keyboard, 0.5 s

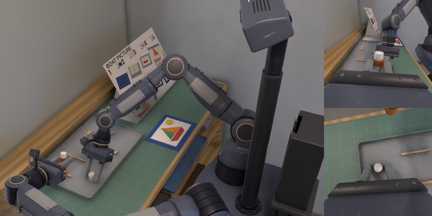R -275 1031 972, -27 86 -44, -85 0 52, 39. L -340 904 935, 44 26 86, 89 0 -45, 23. Base. Camera 1053, -1 60 80, 100 1 0

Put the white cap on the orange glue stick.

R> r14 x24 L> d2 w5 x23
